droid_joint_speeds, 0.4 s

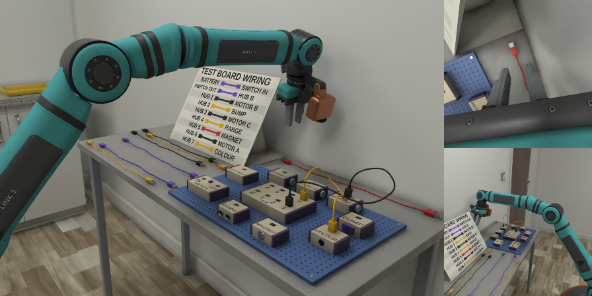R joints 37 35 57 14 79 89, 865 -532 909, 26 10 -96, 78 -61 15, 25. Camera -285 -760 1199, 88 35 -31, 37 -93 0

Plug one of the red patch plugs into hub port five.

[0.05, 0.04, 0.31, 0.46, -0.30, -0.27, 0.78]
